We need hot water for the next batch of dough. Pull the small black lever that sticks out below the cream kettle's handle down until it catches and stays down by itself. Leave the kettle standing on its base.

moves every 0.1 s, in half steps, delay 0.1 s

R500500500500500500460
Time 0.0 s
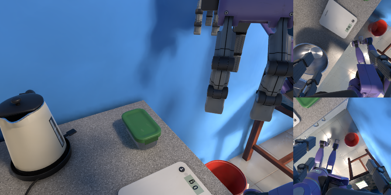C532 R549542425500600500532500595128e606521473 L530540316500600500532500595128e582513260

R488506497500502502460
R471514492499506506460e480512500
R450522485496508509500e469516499
R431532480495512513460
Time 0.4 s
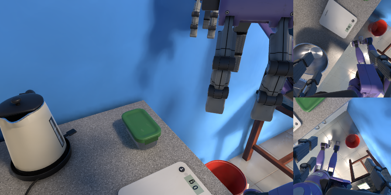C532 R545545424497600499535502594115e604522473 L530540316500600500532500595128e582513260

R417538475495514515460
R410540472494516519460
R406542473494516519460
R406544473494516519460
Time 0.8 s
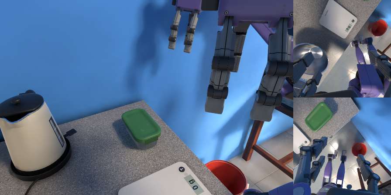C532 R526553418485599496544510589079e596525471 L530540316500600500532500595128e582513260

R406544473493516521460e457524488
R406542473493516521460
R406542473493518521460
R406544471493518521470
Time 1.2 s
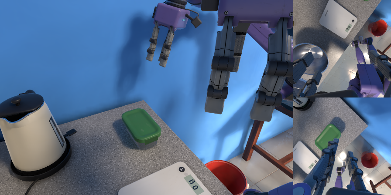C532 R505562412471595494553521582021e586530468 L530540316500600500531500595128e582513260

R406544471494516519500
R408544473494516519500
R405544475493516521500e461516473
R406546473493516521500
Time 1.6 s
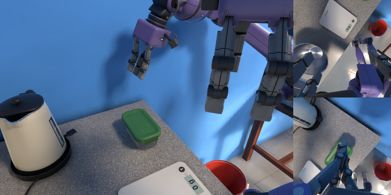C532 R485572406457590495559532574000e576534463 L530540316500600500532500595128e582513260

R408544473493518521500
R408546473493518521500
R408546473493516521500
R407548475495516521500
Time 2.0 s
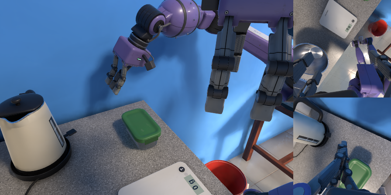C532 R464582400444583497563544564000e566539455 L530540316500600500532500595128e582513260

R409550476494518519500
R410550474494516519500
R419548478496514520500
R432546483497510516500
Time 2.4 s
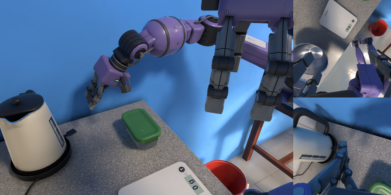C532 R442595394433574502563556553000e553550441 L530540316500600500532500595128e582513260

R450536487498506510500
R467528493
R482516496
hold
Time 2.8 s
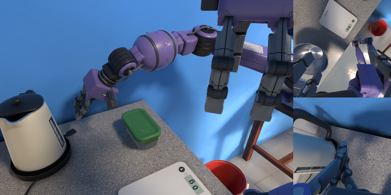C532 R434601392430571503563559551000e550555436 L530540316500600500532500595128e582513260

hold
R500498500
hold
hold
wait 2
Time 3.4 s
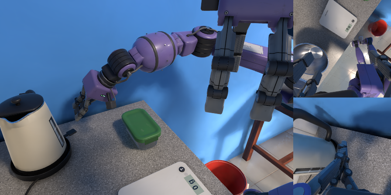C532 R434601392430571503562560551000e549556435 L530540316500600500532500595128e582513260

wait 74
R488508497
R478516497
R472526498
R470532497
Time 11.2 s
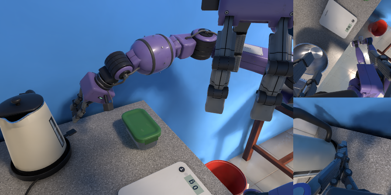C532 R431603392430571503562560551000e548557433 L530540316500600500532500595128e582513260

R478534497
R488530499
R496526501
R500524500
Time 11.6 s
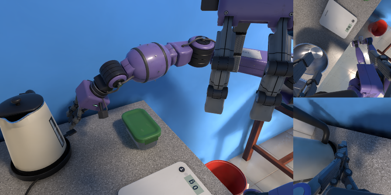C532 R427611392430571503562559551000e545564428 L530540316500600500532500595128e582513260

R500518500
R500520500
R500522500
R500516500
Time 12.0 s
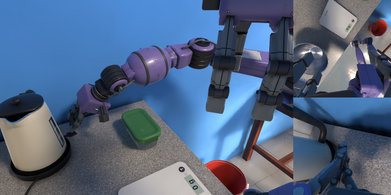C532 R427614392429571503562560551000e545565428 L530540316500600500532500595128e582513260

hold
hold
hold
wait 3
R502494500
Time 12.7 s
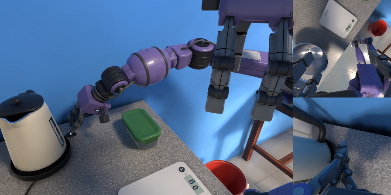C532 R427614392429571502562560551000e545565429 L530540316500600500532500595128e582513260

R505476503e502476500
R515450507
R528432514500500500540
R540426521500502498540
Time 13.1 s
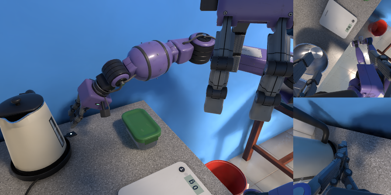C532 R429607393429571503562560551000e547560430 L530540316500600500532500595128e582512260

R549422527500500498540
R557424531500500500540
R561428532500500500540
R557438529500500498540
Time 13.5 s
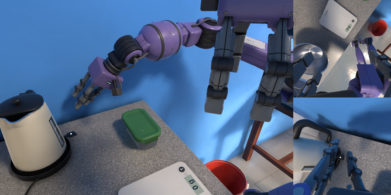C532 R442589400429571503562560551047e556547445 L530540316500600500532500595128e582513260

R550450525498500498540
R535466518498500498540
R522476513500500500540
R511488507500500500528
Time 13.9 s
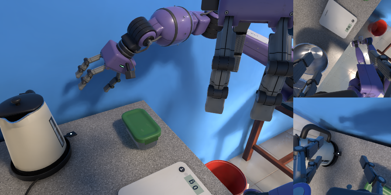C532 R450581403430571503562560550108e561543451 L530540316500600500532500595128e582512260

hold
hold
hold
hold
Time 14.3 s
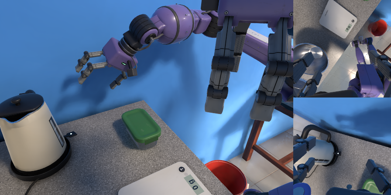C532 R451580404430571503562560550128e563542452 L530540316500600500532500595128e582512260

hold
hold
hold
hold
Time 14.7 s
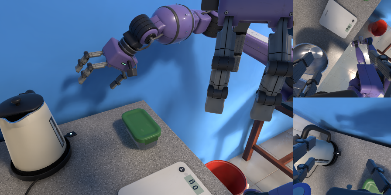C532 R451580404430571503562560550128e563542452 L530540316500600500532500595128e582512260

hold
hold
hold
hold
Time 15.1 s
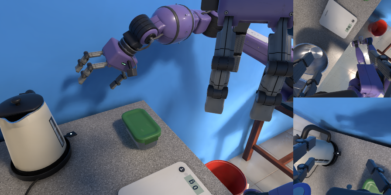C532 R451580404430571503562560550128e563542452 L530540316500600500532500595128e582512260

done
